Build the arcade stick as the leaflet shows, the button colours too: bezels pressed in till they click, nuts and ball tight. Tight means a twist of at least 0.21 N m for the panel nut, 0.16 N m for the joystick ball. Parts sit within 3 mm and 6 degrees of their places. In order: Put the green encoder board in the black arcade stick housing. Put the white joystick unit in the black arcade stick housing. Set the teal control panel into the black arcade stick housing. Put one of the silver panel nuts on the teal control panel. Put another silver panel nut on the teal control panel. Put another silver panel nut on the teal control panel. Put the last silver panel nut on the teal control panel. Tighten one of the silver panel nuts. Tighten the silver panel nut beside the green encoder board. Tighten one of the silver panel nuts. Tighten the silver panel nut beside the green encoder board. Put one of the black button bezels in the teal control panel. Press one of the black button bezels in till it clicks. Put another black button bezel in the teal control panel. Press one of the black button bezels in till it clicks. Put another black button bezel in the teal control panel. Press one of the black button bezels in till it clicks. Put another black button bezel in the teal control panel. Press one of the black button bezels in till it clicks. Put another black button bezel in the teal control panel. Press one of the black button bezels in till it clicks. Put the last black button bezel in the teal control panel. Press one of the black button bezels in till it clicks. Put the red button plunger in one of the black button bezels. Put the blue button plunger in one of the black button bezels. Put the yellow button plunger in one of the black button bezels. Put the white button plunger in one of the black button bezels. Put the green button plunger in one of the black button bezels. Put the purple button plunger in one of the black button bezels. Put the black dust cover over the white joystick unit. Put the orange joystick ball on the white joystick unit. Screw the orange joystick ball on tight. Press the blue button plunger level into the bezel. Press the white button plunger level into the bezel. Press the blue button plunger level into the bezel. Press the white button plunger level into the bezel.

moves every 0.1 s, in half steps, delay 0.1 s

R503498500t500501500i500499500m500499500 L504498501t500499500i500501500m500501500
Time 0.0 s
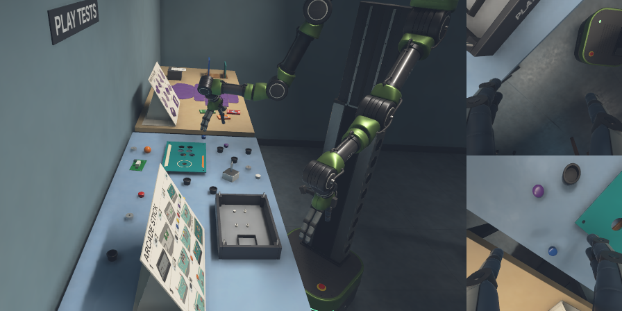C527 R483683686500600500433500426126t500425646i512574647m488574647e557619660 L579683486500600500567500574126t500575645i512426647m488426647e622597533

R497498488501504506500t500509500i500491500m500491500 L499500502497494500500t500491500i500509500m500509500
R488498470500508513500t500512500i500488500m500488500 L492502501493488502500t500488500i500512500m500512500
R478496444497516523500t500511500i500489500m500489500 L483504502486476504500t500489500i500511500m500511500
R473494422496522530500t500502500i500499500m500499500 L478504503482466506500t500489500i500511500m500511500
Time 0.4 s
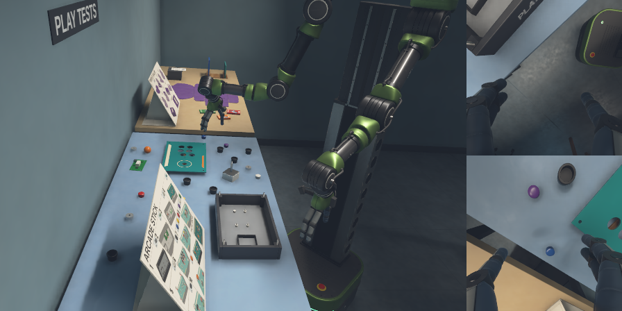C527 R481683682495600500430496429109t500436646i512562647m488562647e558620659 L578683486499600497563503577110t500564646i512437647m488437647e623597534

R471490408494526536500t500514502i500490502m500490502 L475504506479460507500t500489500i500511500m500511500
R476488402493530535500t500503500i500498500m500498500 L475504508481456508500t500489500i500511500m500511500
R480484400490530535500t500516501i500487501m500487501 L476502511483454509500t500489500i500511500m500511500
R487482400488532531500t500496498i500502498m500502498 L478500515485454509500t500489500i500511500m500511500
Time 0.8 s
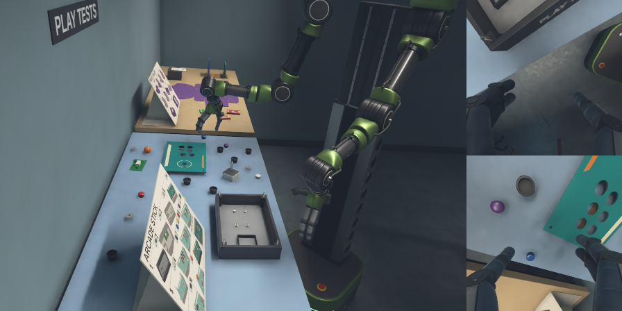C527 R477682669477597500423482439097t500443647i512557648m488557648e562621657 L574684486498599487546513588088t500553646i512448647m488448647e624601537

R495480401486532530500t500506500i500496500m500496500 L479496519488454508500t500489500i500511500m500511500
R500478403484534526500t500492499i500505499m500505499 L481494523489452507500t500489500i500512500m500512500
R509478405483534522500t500495499 L483494528494452508500t500498500i500501500m500501500
R515476407481534521500 L482492532495452509500t500491499i500507499m500507499
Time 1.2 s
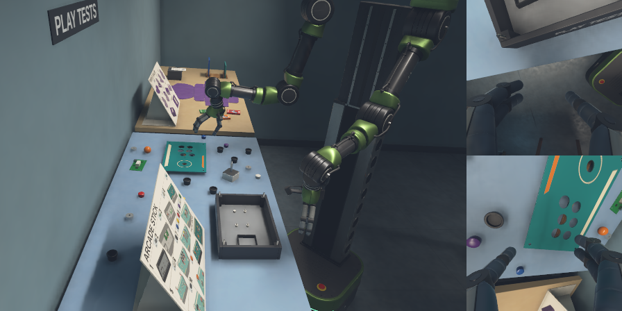C527 R475678651460592499417463458098t500442646i512557647m488557647e569622654 L570684490499598479517521596062t500540646i512461647m488461647e628606544

R524476409481534518500 L484490536498452509500t500496500i500504500m500504500
R530474411480534515500 L487488538498452509500t500495500
R537474415481534511500 L488486541501452508500t500492499i500506500m500506500
R543474417479534507500 L489486545505452509500t500481495i500514497m500514497
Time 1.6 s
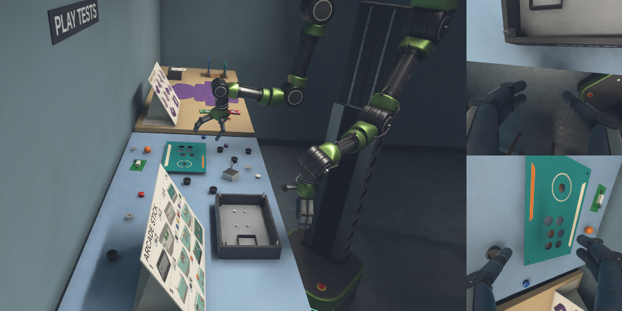C527 R479674636452588498415452479102t500440645i512558647m488558647e575623654 L567682495501597477489523597053t500535646i512465647m488465647e632611549

R551474420479534504500 L489484550508452509500t500501500i500501500m500501500
R557474422479534501500 L490482554511452509500t500506501
R564474426478534498500 L491480557512454507500
R569474430478534495500 L493478561515454507500
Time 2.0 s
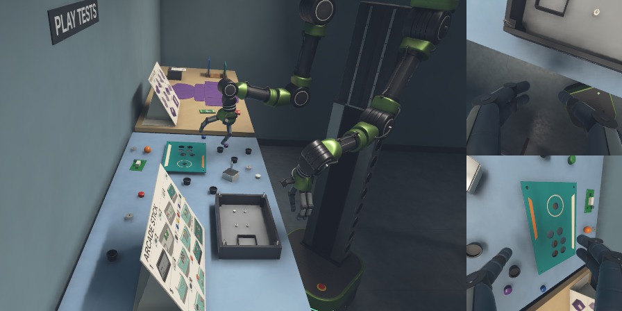C527 R487670623450587498413450502102t500440645i512558647m488558647e580624654 L565680504502598483463517591049t500534645i512468647m488468647e636614554

R576476433481532492500 L493476563518456507500
R581476437482532488500 L494474569519456508500
R586474441483532486500 L493474563521460506500
R590474444482530483500 L495476557521466506500
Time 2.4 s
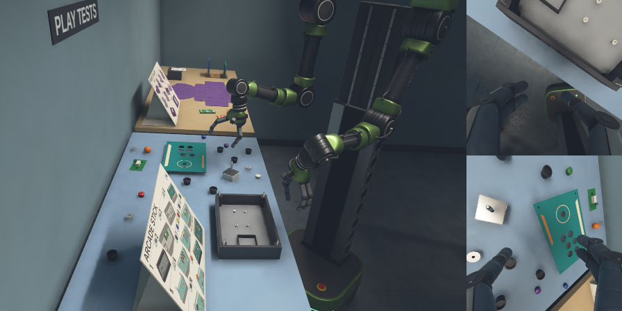C527 R500666612454589499413456523102t500440645i512558647m488558647e586624656 L563676515501600493441506580052t500535646i512467647m488467647e640617559

R598474448485530480500 L498482542515476504500
R603472451485528478500 L498488524
R609472456487526474500
R612470462490526471500 L502498504502498501500
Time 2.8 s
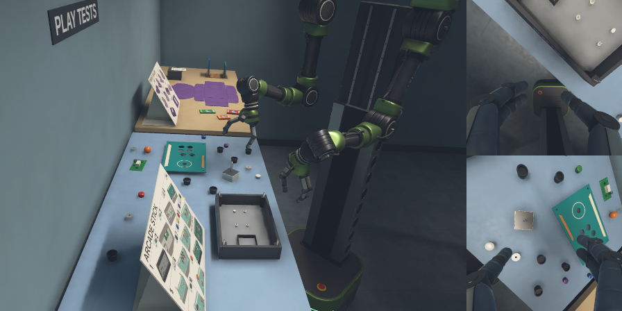C527 R516662603464593498414468541102t500440645i512559647m488559647e591624660 L563673520500600499432501574052t500535646i512467647m488467647e642618561

R617468468492524468500
R620466475495524468500
R623464480496522466500
R626462486497520465500
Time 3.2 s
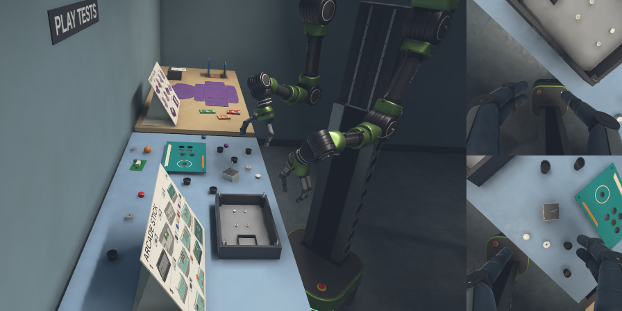C527 R536657598480598498417484553102t500440645i512559647m488559647e594623664 L563673520500600500432500573052t500535646i512467647m488467647e642618562

R619462492499516466500
R604466498501514470500
R574474500503510477500
R543486501
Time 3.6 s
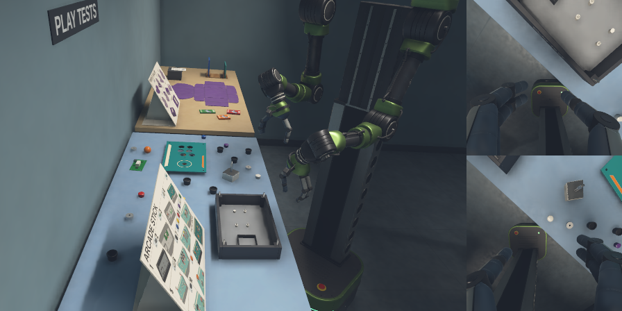C527 R554651597497600500420498560102t500440645i512559647m488559647e597622668 L563673520500600500432500573052t500535646i512467647m488467647e642618561

hold
hold
hold
hold
hold
